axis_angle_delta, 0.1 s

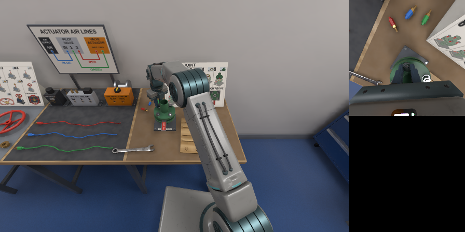R 612 347 132, 0 1 -100, 74 -67 0, 18. Base. Camera 1 162 741, 65 9 -75, 14 -99 0

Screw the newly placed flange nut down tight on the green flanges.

position: 0.0 0.0 0.0; rotation: 0.00 0.02 -1.00 25.5; gripper: 2.8
base: 0.0 0.0 0.0
